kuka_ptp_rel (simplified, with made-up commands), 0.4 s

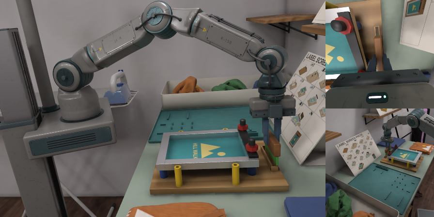R joints 27 61 -23 59 20 62 62, 587 -424 897, -2 -5 -100, 94 -35 0, 17. Torso joints 542. Base. Camera 148 -1045 1256, 20 93 -32, 96 -25 -10

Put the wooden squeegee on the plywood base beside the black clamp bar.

PTP_REL {A1 -0.08, A2 0.37, A3 0.10, A4 0.18, A5 0.09, A6 -0.53, A7 0.05}
GRIP(0.0)
